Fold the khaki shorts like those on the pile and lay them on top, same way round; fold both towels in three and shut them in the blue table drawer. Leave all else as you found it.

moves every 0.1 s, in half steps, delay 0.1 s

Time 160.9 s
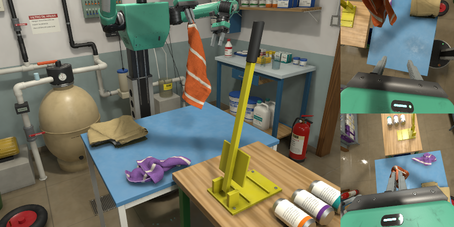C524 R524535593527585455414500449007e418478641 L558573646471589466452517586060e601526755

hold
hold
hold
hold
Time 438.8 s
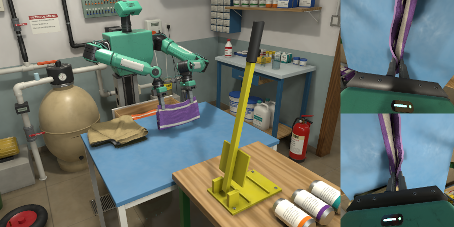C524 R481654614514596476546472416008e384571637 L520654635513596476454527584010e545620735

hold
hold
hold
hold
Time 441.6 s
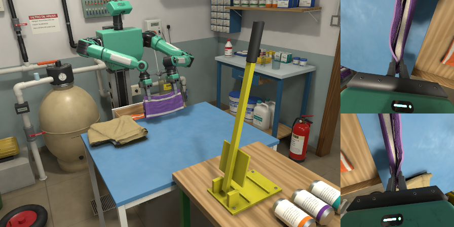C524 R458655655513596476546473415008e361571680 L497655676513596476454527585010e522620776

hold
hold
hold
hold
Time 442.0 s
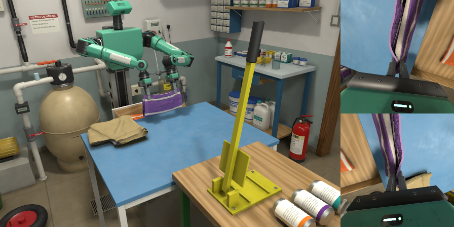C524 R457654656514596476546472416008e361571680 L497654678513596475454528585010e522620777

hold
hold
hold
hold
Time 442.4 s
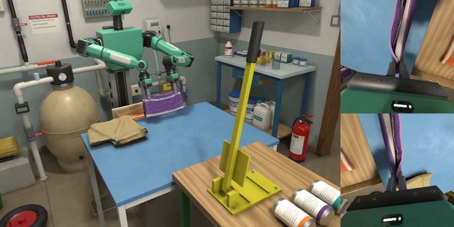C524 R457654656514596476546472416008e361571680 L497654677513596475454528585010e522620777

hold
hold
hold
hold
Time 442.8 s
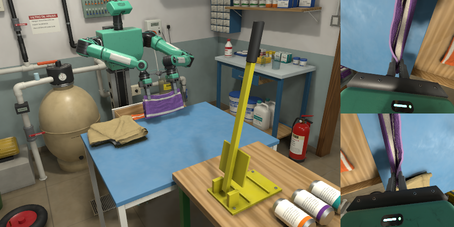C524 R457654656514596476546472415008e361571680 L497654677513596475454528585010e522620777

hold
hold
hold
hold
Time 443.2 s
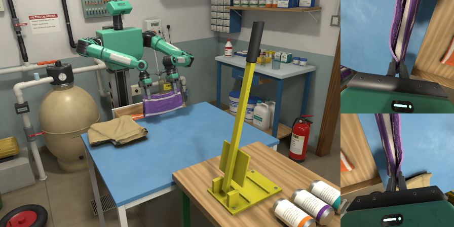C524 R457654656514596476546472415008e361571680 L497654677513596475454528585010e522620777

hold
hold
hold
hold
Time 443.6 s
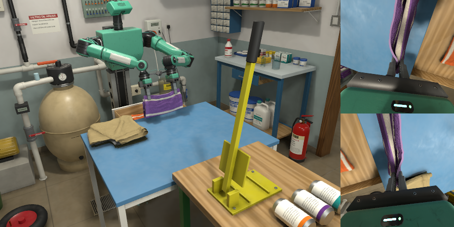C524 R457654656514596476546472415008e361571680 L497654677513596475454528585010e522620777

hold
hold
hold
hold
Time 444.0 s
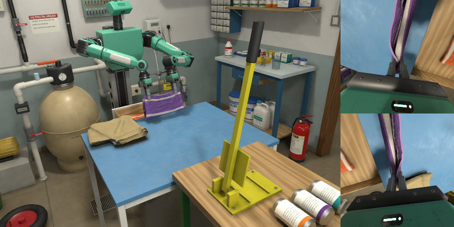C524 R457654656514596476546472415008e361571680 L497654677513596475454528585010e522620777

hold
hold
hold
hold
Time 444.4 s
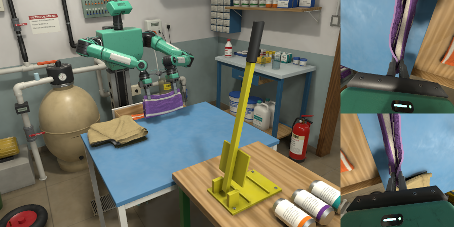C524 R457654656514596476546472415008e361571680 L497654677513596475454528585010e522620777

hold
hold
hold
hold
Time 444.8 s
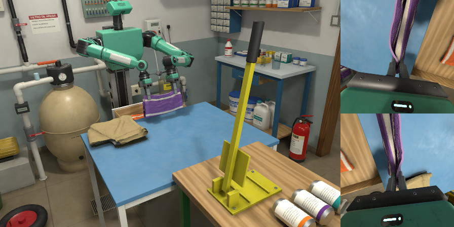C524 R457654656514596476546472415008e361571680 L497654677513596475454528585010e522620777

hold
hold
hold
hold
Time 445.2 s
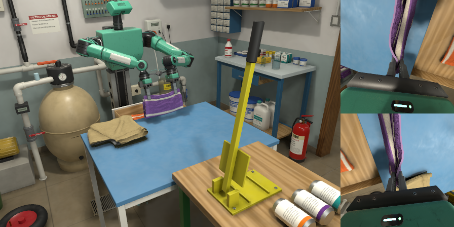C524 R457654656514596476546472415008e361571680 L497654677513596475454528585010e522620777

hold
hold
hold
hold
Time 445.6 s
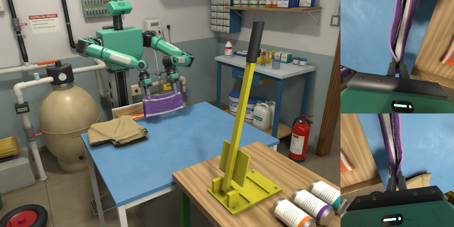C524 R457654656514596476546472415008e361571680 L497654677513596475454528585010e522620777

R493498516 L493498516498500498500
R486498531498500498500 L486498531
R481496547495500497500 L481496547495500497500
R477496556493500497500 L476496554495500497500
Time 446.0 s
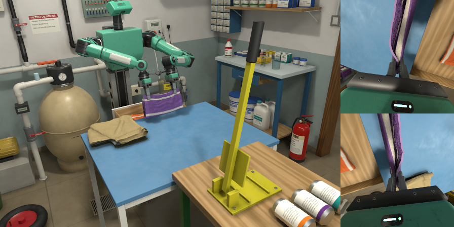C524 R456654659514596475545472416008e359570680 L496654680514596475455529584010e524621779

R476498560493500497500 L476498560495498497500
R477500560493500497500 L476500560493498497500
R477502560491500496500 L475502558491500496500
R479504559489500494500 L477504558489500494500
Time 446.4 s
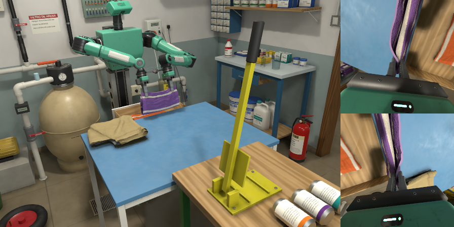C524 R451654671516594471545466417008e355567680 L491654692516594470455534582010e528624787

R479512557486500493500e500490502 L479510555486500493500
R481520555484500493500 L480520553486500491500
R485530548482500491500 L483530548483500489500
R488540539482500489500 L488540539482500489500
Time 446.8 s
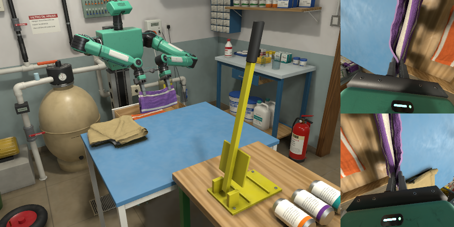C524 R446657684521589460543455422008e356565680 L486657705522589460457545578010e531629799

R491550526480500490500 L491548526480502490500
R495556515480500490500 L495556515482502489500
R497560507482500489500 L497560507482500489500
R498560502483500489500 L500560502483500489500
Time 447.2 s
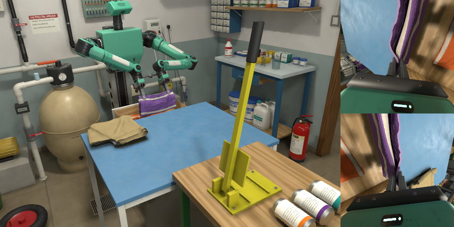C524 R445667688527582449539443428008e360573679 L485667710527582450461557572010e532634806

R501560496486500493500 L502560498486500493504
R504558489489500496500e521546502 L505558493491500494500
R508556480493500497500e519540502 L511556482493500495500
R513550475495500497500 L513550475e491514494
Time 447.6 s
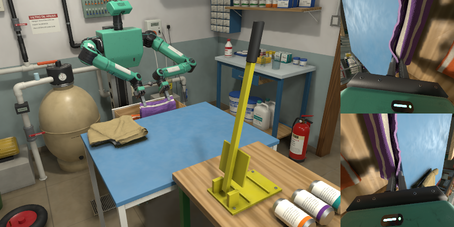C524 R446680688531575442536434434008e364584679 L485680709532575442464566566009e529640811

R511540475 L513538475498500498500e492506491
R508522480498498498500 L509520482
R502512491 L503512493498500498500
L500502498
